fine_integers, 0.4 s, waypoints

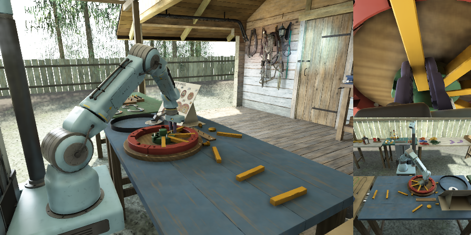R 544 326 57, 0 0 -100, 39 -92 0, 17. Base. Camera 96 -670 413, 42 87 -25, 90 -44 -3
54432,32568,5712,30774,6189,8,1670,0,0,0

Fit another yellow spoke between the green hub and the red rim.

54439,32575,5245,30771,6192,27,0,-1,3,0
